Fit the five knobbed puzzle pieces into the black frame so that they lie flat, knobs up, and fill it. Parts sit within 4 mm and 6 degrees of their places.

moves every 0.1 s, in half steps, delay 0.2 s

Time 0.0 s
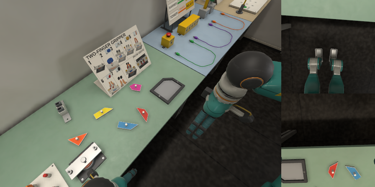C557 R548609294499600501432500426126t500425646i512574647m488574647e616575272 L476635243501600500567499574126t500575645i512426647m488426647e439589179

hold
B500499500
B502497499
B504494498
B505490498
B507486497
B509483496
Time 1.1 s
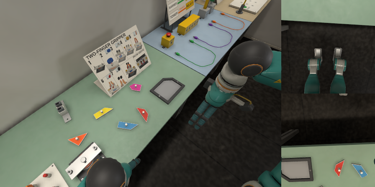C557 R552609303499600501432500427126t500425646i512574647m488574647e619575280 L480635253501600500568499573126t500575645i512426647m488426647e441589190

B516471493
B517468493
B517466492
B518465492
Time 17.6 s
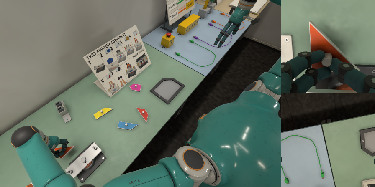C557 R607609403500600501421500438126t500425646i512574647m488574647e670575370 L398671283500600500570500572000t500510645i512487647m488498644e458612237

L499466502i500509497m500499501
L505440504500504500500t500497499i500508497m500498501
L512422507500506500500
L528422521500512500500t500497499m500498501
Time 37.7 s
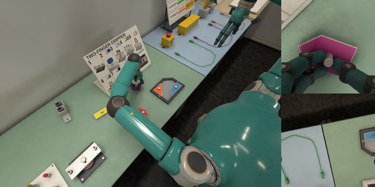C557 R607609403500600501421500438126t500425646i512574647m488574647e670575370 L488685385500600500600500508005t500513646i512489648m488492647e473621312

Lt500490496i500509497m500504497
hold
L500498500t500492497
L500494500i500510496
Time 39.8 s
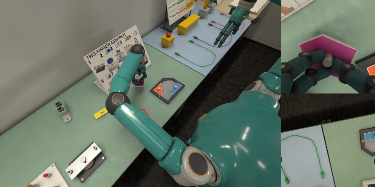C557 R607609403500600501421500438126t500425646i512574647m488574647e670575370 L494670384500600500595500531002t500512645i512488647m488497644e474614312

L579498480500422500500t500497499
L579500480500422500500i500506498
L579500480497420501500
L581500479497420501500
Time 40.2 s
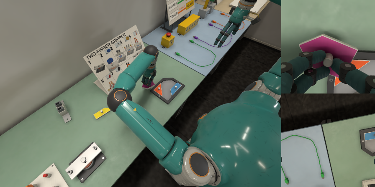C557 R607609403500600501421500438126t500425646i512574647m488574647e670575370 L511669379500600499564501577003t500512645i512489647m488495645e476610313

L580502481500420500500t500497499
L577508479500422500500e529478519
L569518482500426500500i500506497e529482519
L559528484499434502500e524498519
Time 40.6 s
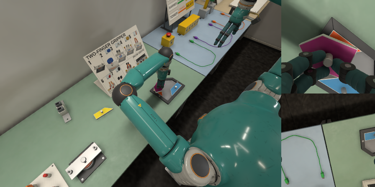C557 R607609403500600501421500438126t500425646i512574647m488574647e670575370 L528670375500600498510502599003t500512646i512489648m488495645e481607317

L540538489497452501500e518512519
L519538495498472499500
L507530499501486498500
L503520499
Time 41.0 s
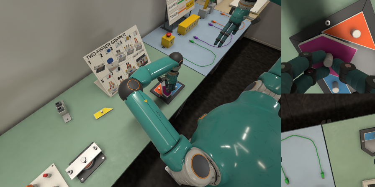C557 R607609403499600501421500438126t500425646i512574647m488574647e670575370 L539676372500600497469503595003t500512646i512489647m488495645e486605321

L500508500
hold
hold
hold
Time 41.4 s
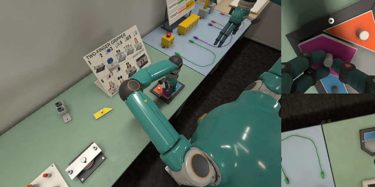C557 R607609403500600501421500438126t500425646i512574647m488574647e670575370 L539680371501600497465503594003t500512646i512489647m488495645e486608322

hold
L499502497
L499508497503500499500
L500512500
L500512500500500500500
L500510500
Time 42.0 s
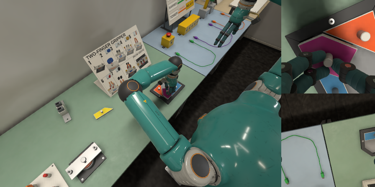C557 R607609403500600501421500438126t500425646i512574647m488574647e670575370 L539681371501600498465502594003t500512646i512489647m488495645e485608322

L501510498
L500508496
L500508496
L499506497
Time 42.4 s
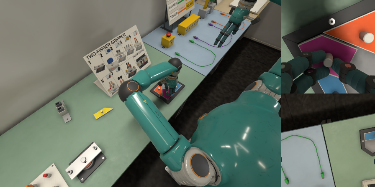C557 R607609403500600501421500438126t500425646i512574647m488574647e670575370 L539684371501600498465503594003t500512646i512489647m488495645e485609322

L501504498
hold
L500502500
hold
Lt500498499i500504499
Lt500499500i500501500
Lt500501500i500499500m500499500
Lt500502500i500498500m500497500
Lt500504500i500497500m500496500
Lt500505500i500496500m500495500
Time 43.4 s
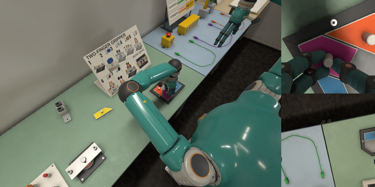C557 R607609403500600501421500438126t500425646i512574647m488574647e670575370 L539684370501600498465502594005t500513646i512488647m488495645e485610322

Lm500495501
Lt500502500m500495501
L500498500t500503500i500496500m500493501
L500486500t500503500i500496500m500492501
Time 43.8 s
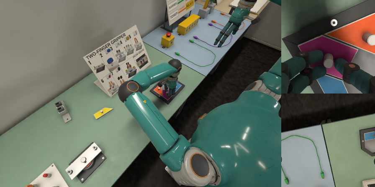C557 R607609403500600501421500438126t500425646i512574647m488574647e670575370 L539685370501600498465503594014t500518646i512485647m488490645e485610322

L494470499
L478454495500502500500m500495501
L459446489500504500500
L433454479500506500500
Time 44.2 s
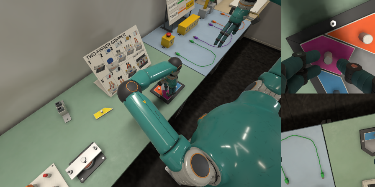C557 R607609403499600501421500438126t500425646i512574647m488574647e670575370 L538680370501600498465502594022t500521646i512481647m488482646e485608321

L412470472500506500500m500499500
L400486469500506500500
L397496470499508502500e450498435
L397500470499508502500e453500432
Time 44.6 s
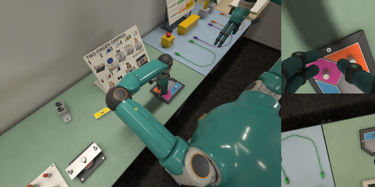C557 R607609403499600501421500438126t500425646i512574647m488574647e670575370 L523672366501600499469502595023t500521646i512480647m488480647e476604312

L397498470500506500500e458502431
L395500470500506500500
L394502467499508502500
L396500468499508502500
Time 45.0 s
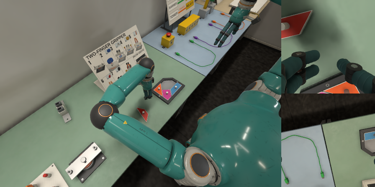C557 R607609403499600501421500438126t500425646i512574647m488574647e670575370 L500671359501600499474501597024t500521646i512480647m488480647e465604297

L397500470500508500500
L397500470500508500500
L396500468499506502500
L396498468501506503500
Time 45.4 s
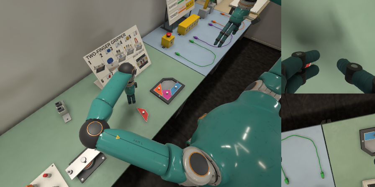C557 R607609403499600501421500438126t500425646i512574647m488574647e670575370 L478672353501600499480501598024t500521646i512480647m488480647e459607283

L395500470502508501500e493500462
L397504470500508500500
L404508471499506502500
L415516474499506502500
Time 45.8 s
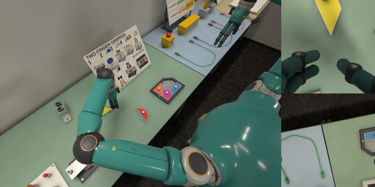C557 R607609403499600501421500438126t500425646i512574647m488574647e670575371 L455672346501600500486500599024t500521646i512480647m488480647e456608273

L433520479499506502500
L455520487
L478516495502502501500
L492508499
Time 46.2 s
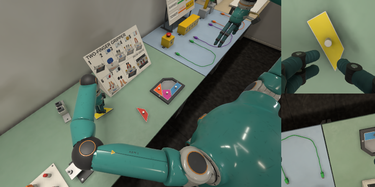C557 R607609403499600501421500438126t500425646i512574647m488574647e670575370 L438675341500600500490500599024t500521646i512480647m488480647e455611269

hold
hold
hold
L501512503t500497499i500503499m500503499
L500526504t500494498i500505498m500505498
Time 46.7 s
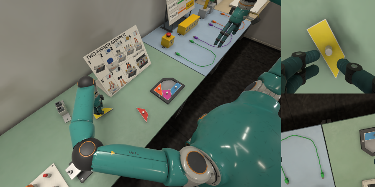C557 R607609403500600501421500438126t500425646i512574647m488574647e670575370 L436676341500600500491500600024t500521646i512480647m488480647e455612269

L499534502t500498499i500502499m500502499
L500534500t500496499i500503499m500503499
L500528500t500498501i500503501m500503501
L500518500
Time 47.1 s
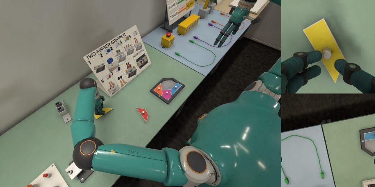C557 R607609403500600501421500438126t500425646i512574647m488574647e670575370 L436681341500600500490500600016t500517644i512484646m488483646e455613269

L500508500t500498501i500503501m500503501
Lt500496500i500505500m500504500
Lt500496500i500505500m500505500
Lt500495500i500505500m500505500
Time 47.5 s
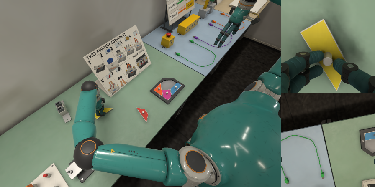C557 R607609403500600501421500438126t500425646i512574647m488574647e670575370 L437685341500600500490500600012t500515645i512486647m488486646e454615270

Lt500501500i500500499m500505500
Li500500499m500505500
Lm500505500
Lt500495499i500504499m500501499
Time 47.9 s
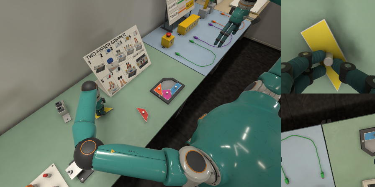C557 R607609403500600501421500438126t500425646i512574647m488574647e670575370 L437685341500600500490500600006t500513646i512488647m488491647e454615270

Lt500491497i500507498m500502498
Lt500489496i500509497m500503497
L500494500i500510497
L500488500t500493497m500502499
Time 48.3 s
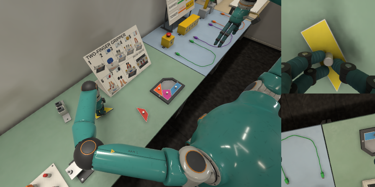C557 R607609403500600501421500438126t500425646i512574647m488574647e670575370 L437685341500600500490500600003t500512645i512488647m488495646e454615270

L500476500
L500466500i500511496
L500456500
L500452500
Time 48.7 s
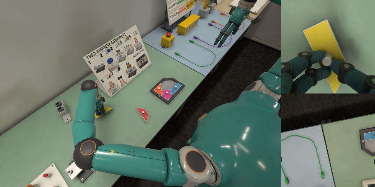C557 R607609403500600501421500438126t500425646i512574647m488574647e670575370 L437683341500600500490500600000t500510645i512488648m488497644e454614269

L500458500
L500472500
L500486500
Le503488503
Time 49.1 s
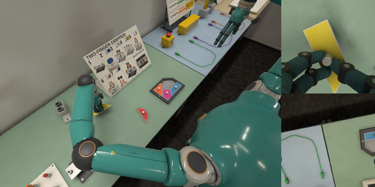C557 R607609403500600501421500438126t500425646i512574647m488574647e670575370 L437673341500600500491499600000t500510645i512488647m488497644e455611269

hold
hold
hold
L512496507500510500500t500495498i500510496
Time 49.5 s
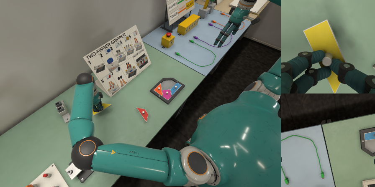C557 R607609403500600501421500438126t500425646i512574647m488574647e670576370 L437672341500600500491500600000t500510645i512488647m488497644e455609269

L529492515500524500500t500496499i500509496m500499501
L553488523500542500500t500497499m500498501
L575490533500558500500t500498499i500508497
L590494539500570500500i500507497m500498501
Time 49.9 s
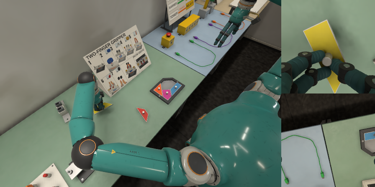C557 R607609403500600501421500438126t500425646i512574647m488574647e670575370 L439671343500600500499500600001t500510645i512488647m488497644e456609270

L597496542501574498500
L599498543501576498500
L599500543501576498500
L599502543502576501500t500497499i500506498m500499500
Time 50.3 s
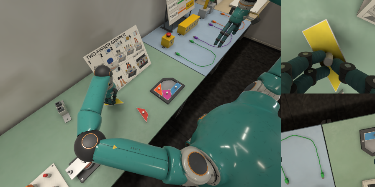C557 R607609403500600501421500438126t500425646i512574647m488574647e670575370 L458669350500600501546499589003t500512645i512489647m488495645e457608275

L599500543502576501500e517500556
L599500543503576499500e522498560
L598500545503576499500e527500564
L599502543502576501500e531504568
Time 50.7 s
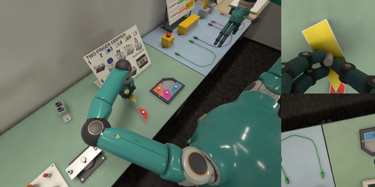C557 R607609403500600501421500438126t500425646i512574647m488574647e670575370 L479669359500600502587499549003t500512645i512489647m488495645e460609286

L599500543502576501500e535502565
L599500543502576501500
L599500543502576501500
L599500543502576501500
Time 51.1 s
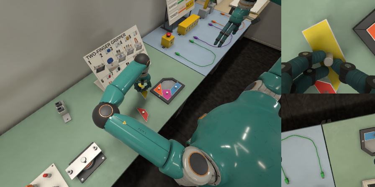C557 R607609403500600501421500438126t500425646i512574647m488574647e670575370 L501669369501600503600499494003t500512645i512489647m488494645e466609301

L599500543503576503500
L599502543503576503500
L597508542504574502500
L586518538502568501500
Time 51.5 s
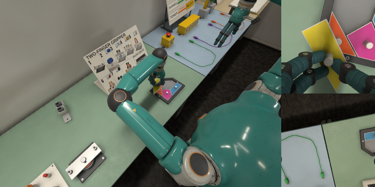C557 R607609403500600501421500438126t500425646i512574647m488574647e670575370 L522669378501600504581501441003t500512645i512489647m488494645e477611316

L571528531501560503500
L548536519502544501500
L526540509502526501500
L507530503502510501500
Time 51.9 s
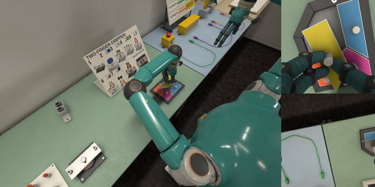C557 R607609403500600501421500438126t500425646i512574647m488574647e670575370 L541673386501600504542504409003t500512645i512489647m488494645e491614327

L502518501
hold
hold
L500500500
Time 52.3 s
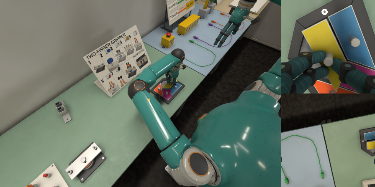C557 R607609403500600501421500438126t500425646i512574647m488574647e670575370 L544679387502600505531505405003t500512645i512489647m488494645e493618329

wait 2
L499502502
L499502502497502501500
hold
L502502501497500501500
L501506503
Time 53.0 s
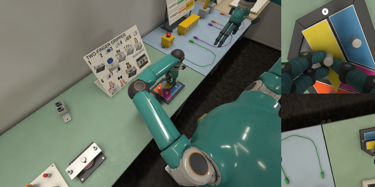C557 R607609403500600501421500438126t500425646i512574647m488574647e670575370 L544680388501600505530504405003t500512645i512489647m488494645e494619329

L502510501499500502500
L500512500
L500512500
L502510501
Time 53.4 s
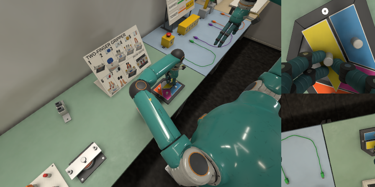C557 R607609403500600501421500438126t500425646i512574647m488574647e670575370 L544681388500600503530503405003t500512645i512489647m488494645e495619330

L503508499
L503506499
L500506500
L500506500
